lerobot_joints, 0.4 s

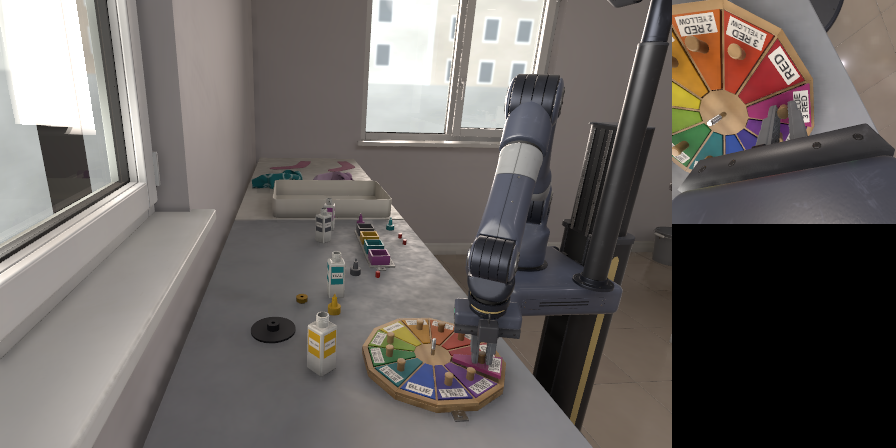R joints -55 50 82 1 59 163, 315 366 44, -13 -16 -98, -94 33 7, 14. Torso joints 501. Base. Camera 678 1009 531, -11 -94 -32, -99 10 3
{"j1.pos": -54.7, "j2.pos": 50.4, "j3.pos": 81.9, "j4.pos": 0.9, "j5.pos": 59.4, "j6.pos": 163.3, "grip.pos": 13, "t1.pos": 501.2, "forward.pos": 0.0, "left.pos": 0.0, "turn_left.pos": 0.0}

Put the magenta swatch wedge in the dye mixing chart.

{"j1.pos": -54.6, "j2.pos": 51.3, "j3.pos": 81.8, "j4.pos": 0.2, "j5.pos": 58.4, "j6.pos": 164.2, "grip.pos": 0, "t1.pos": 501.3, "forward.pos": 0.0, "left.pos": 0.0, "turn_left.pos": 0.0}
